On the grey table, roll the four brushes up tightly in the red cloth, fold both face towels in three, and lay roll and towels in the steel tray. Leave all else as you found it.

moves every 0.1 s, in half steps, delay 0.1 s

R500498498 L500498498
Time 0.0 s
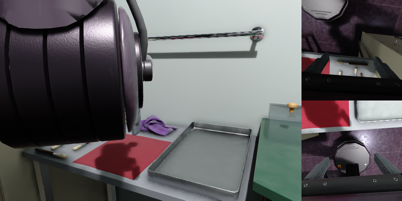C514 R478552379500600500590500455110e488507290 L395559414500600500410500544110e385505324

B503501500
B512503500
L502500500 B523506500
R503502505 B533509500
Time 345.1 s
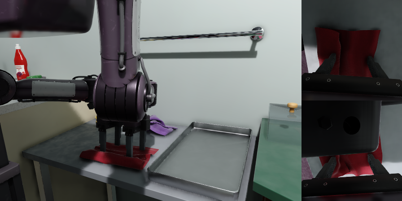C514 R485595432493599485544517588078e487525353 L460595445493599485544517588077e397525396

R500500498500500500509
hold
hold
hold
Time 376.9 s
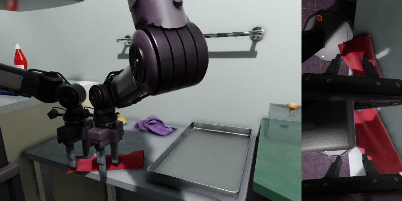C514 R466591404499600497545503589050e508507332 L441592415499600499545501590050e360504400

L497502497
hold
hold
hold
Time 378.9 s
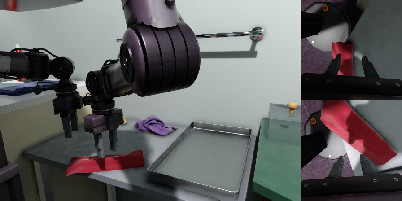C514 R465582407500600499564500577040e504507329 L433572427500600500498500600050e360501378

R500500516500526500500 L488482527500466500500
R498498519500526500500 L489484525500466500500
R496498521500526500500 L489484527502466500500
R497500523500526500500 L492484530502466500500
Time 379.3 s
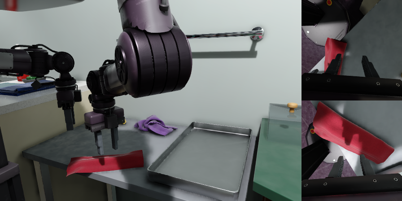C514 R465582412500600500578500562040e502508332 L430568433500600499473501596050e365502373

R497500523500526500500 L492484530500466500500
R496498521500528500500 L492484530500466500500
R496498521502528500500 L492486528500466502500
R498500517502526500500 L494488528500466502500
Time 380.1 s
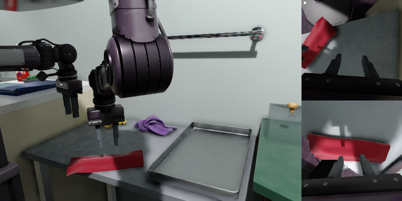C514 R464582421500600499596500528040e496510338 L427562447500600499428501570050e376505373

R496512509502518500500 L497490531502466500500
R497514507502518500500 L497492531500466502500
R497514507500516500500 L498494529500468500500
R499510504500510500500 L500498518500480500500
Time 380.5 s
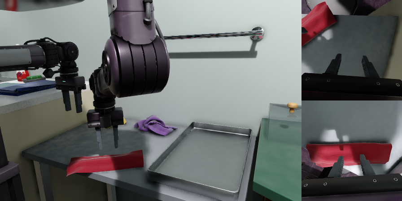C514 R463585423500600500599500514040e495510340 L427561455500600500413500549050e379507377

hold
L500498498
hold
hold
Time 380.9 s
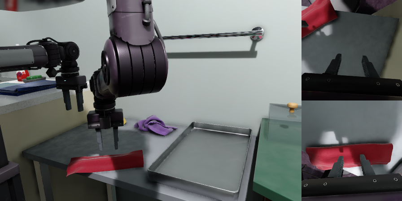C514 R463586424500600500599500512040e495510341 L427561456500600500410500544050e380507379

hold
R499504496500502500500 L500500498
R496510493
R496512491
R498510492
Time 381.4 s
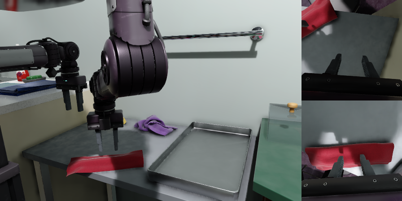C514 R463587423500600500599500511040e495510341 L427561456500600500410500544050e380507379

R498510492500502500500
R498510492
R499506494
hold
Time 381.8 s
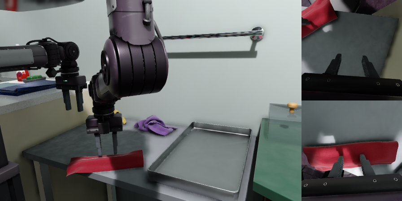C514 R462590422500600500600500510040e495510341 L427561456500600500410500544050e380507379

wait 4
R500500498
R500502498
hold
hold
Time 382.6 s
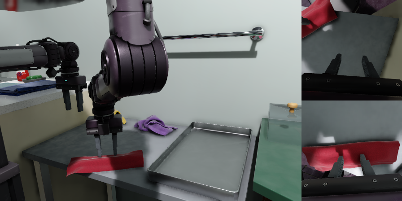C514 R462590421500600500600500510040e495510341 L427561456500600500410500544050e380507379

R500500500
R502500502
R505500503502496502500
R510500506502492502500
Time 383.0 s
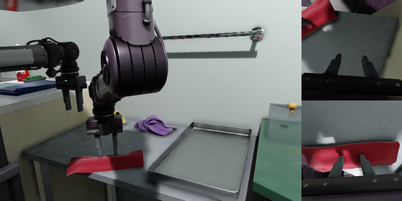C514 R463591422500600500599500510040e495510341 L427561456500600500410500544050e380507379

R516502509500490500500
R521502514500490500500
R524502515500490500500
R524502515500492500500
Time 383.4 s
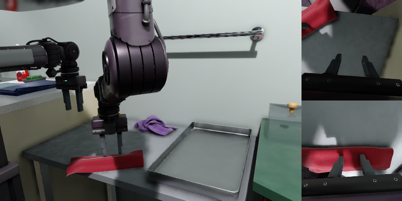C514 R466591424500600500598500517040e495510342 L427561456500600500410500544050e380507379

R524502515500492500500
R523502513500488500500
R523502511500482500500
R523502511500478500500
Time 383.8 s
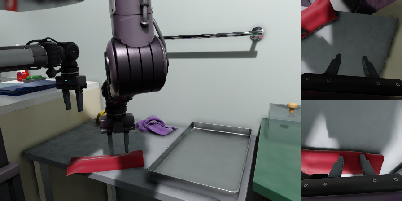C514 R471592428500600500597500526040e495510344 L427561456500600500410500544050e380507379

R521504512500476500500
R521504512502476500500
R523502513502478500500
R523502511500478500500
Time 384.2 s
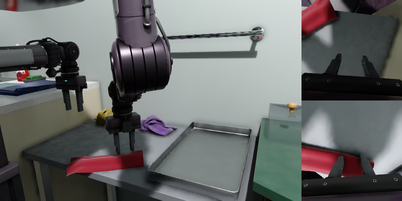C514 R476593431500600500591500541040e497510347 L427561456500600500410500544050e380507379

R523502511500478500500
R523502511500478500500
R521502510500478500500
R519502510500478500500
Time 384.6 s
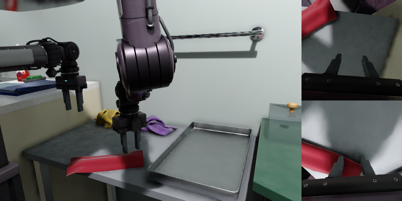C514 R481594434499600500582500557040e499510350 L427561456500600500410500544050e380507378

R521502510500476500500
R518504508500478500500
R516502509502480500500
R516502507502482500500
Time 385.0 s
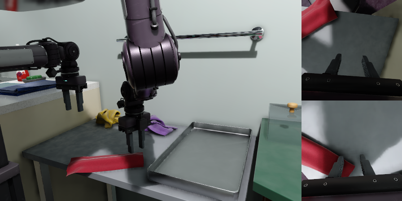C514 R485594436499600500571500570040e501510354 L427561456500600500410500544050e380507378

R516502507500482500500
R514502507500482500500
R514502507500482500500
R514502507500482500500
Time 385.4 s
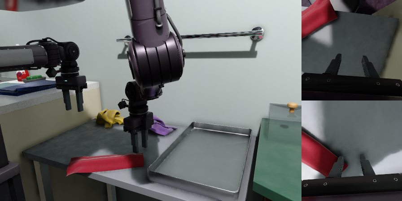C514 R489595438500600500560500580040e503509356 L427561456500600500410500544050e380507378

R514502507500482500500
R513502503500482500500
R513502505500482500500
R509502502500486500500
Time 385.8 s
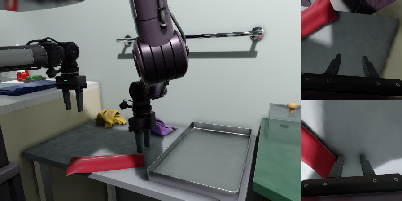C514 R492596440499600500549500587040e505508359 L427561456500600500410500544050e380507378

hold
hold
hold
R500478502500502500490
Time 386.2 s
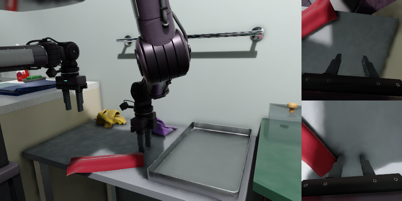C514 R493596440499600500545500589040e506508360 L427561456500600500410500544050e380507378

R503458503500504498500
R503458503502504498500
R500468500502506500500
R493476495500516500500
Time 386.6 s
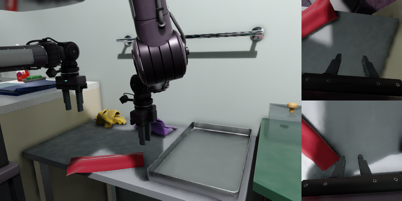C514 R493589441500600501547499588030e505509359 L427561456500600500410500544050e380507378

R485482489500526500500
R473488481500532500500
R466492475500532500500
R459492470500532500500
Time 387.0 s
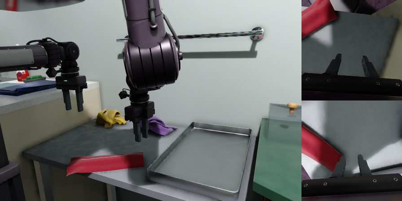C514 R489585438500600500564500577030e501510355 L427561456500600500410500544050e380507378

R458494468500532500500
R458496468500532500500
R459498470500532500500
R459500472500530500500
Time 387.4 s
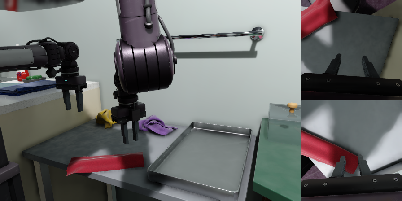C514 R481584433500600500579500562030e498510348 L427561456500600500410500544050e380507378

R459502472500530500500
R457502471500530500500
R457504471500528500500
R459508472500528500500
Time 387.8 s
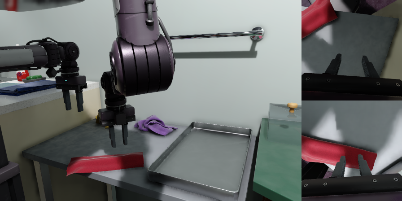C514 R472585427500600500591499542030e497510343 L427561456500600500410500544050e380507379

R464508475500530500500
R471510482500530500500
R481512488500528500500
R490518494500520502500
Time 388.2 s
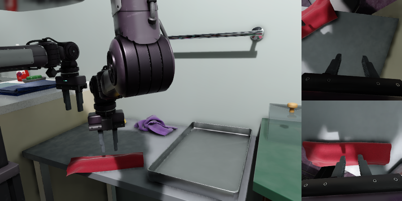C514 R464587422501600500598499518030e497510341 L427561456500600500410500544050e380507379

R497524497500512502500
R502516500
R502504500
hold
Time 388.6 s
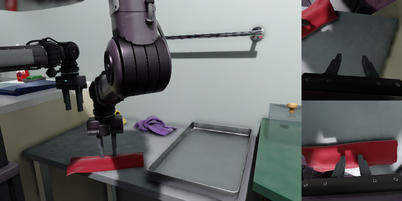C514 R463591421500600500600500510030e496510341 L427561456500600500410500544050e380507379

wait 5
R501500496
R501504496
R500506498
R500506500
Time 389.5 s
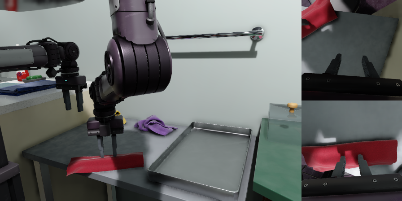C514 R463591421500600500600500510030e496510341 L427561456500600500410500544050e380507379

R500506500
R500506498
R500506498
R500506498
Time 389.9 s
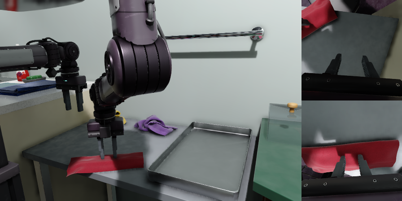C514 R463593421500600500600500510030e496510342 L427561456500600500410500544050e380507379

R500508498
R500508498
R500500498
hold
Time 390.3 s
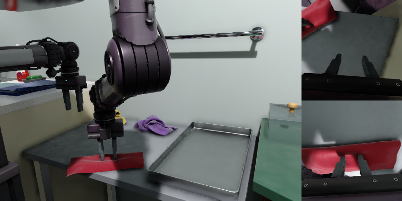C514 R463594421500600500600500510030e496510342 L427561456500600500410500544050e380507379

R502500498
hold
hold
R500500498
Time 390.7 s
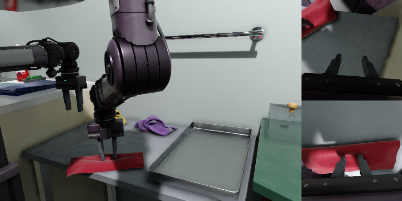C514 R463594421500600500599500510030e496510342 L427561456500600500410500544050e380507379

hold
hold
hold
R500502498502502500500
hold
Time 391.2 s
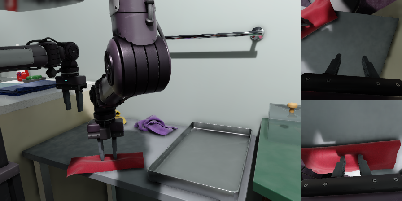C514 R463594421500600500600500510030e496510342 L427561456500600500410500544050e380507379

R504502499500498500500
R507502503500492500500
R512502508500490500500
R519502512500490500500
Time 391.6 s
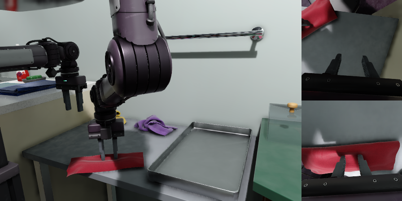C514 R464594422500600500599500513030e496510342 L426561456500600500410500544050e380507379

R524502515500490500500
R526500517502492500500
R526500517502492500500
R526502517500490498500
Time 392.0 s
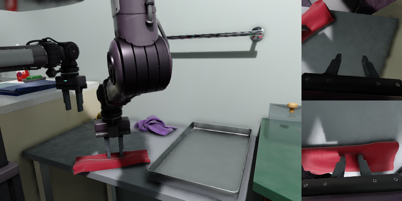C514 R468594425500600501598500519030e497510344 L427561456500600500410500544050e380507379

R523502513500486498500
R521500512500482500500
R523500511500478500500
R523502511502476500500
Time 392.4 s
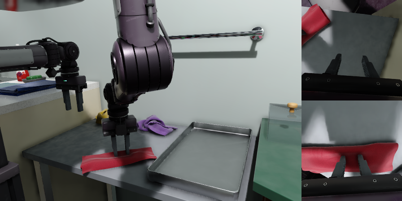C514 R473594428500600500595500530030e497510346 L426561456500600500410500544050e380507379

R523502511502476500500
R523502511500476500500
R525502511500476500500
R524502509500478500500
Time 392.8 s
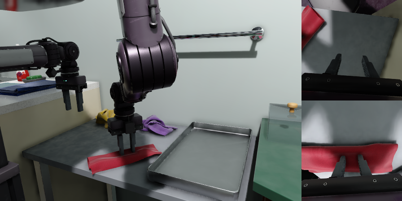C514 R478594431500600500588500547030e499510349 L427561456500600500410500544050e380507379

R522502507500478498500
R522502507500476498500
R522502507500476500500
R522502507502478500500
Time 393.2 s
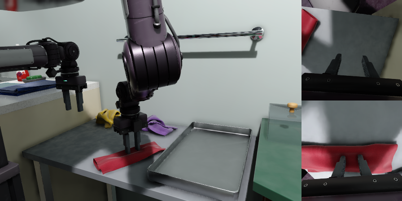C514 R483594433500600500579500562030e502510351 L427561456500600500410500544050e380507379

R520502506502478500500
R517502504500480500500
R517502504500482498500
R516500507500482498500
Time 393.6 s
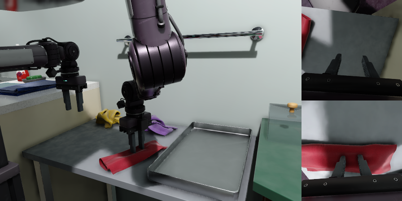C514 R486594435500600500568500573030e504509353 L427561456500600500410500544050e380507379

R515502505500480500500
R513502505500480500500
R515502505502482500500
R513502503502482500500
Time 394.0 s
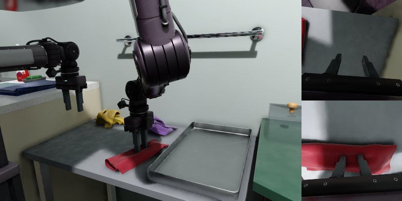C514 R489594436500600500559500581030e506509356 L427561456500600500410500544050e380507378

R513500503500482500500
R513502503500482500500
R509502502500486498500
hold
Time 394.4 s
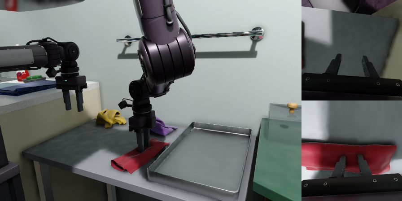C514 R492594438500600501546500589030e508508358 L427561456500600500410500544050e380507378

hold
hold
hold
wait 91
Re512496508
